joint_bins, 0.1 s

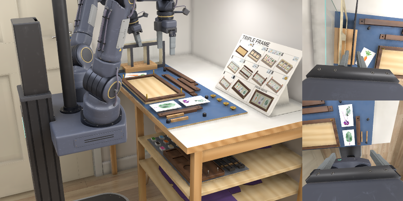R joints -30 13 5 96 -18 84 39, 369 -80 288, 0 0 -100, 0 -100 0, 110. L joints 31 26 -8 70 -4 61 -39, 487 552 168, 24 0 -97, 0 -100 0, 24. Torso joints 474. Camera -257 -1450 653, 35 86 -37, 92 -38 -3

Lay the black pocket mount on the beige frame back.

128 128 128 128 128 128 128 255 128 128 128 128 128 127 128 55 128
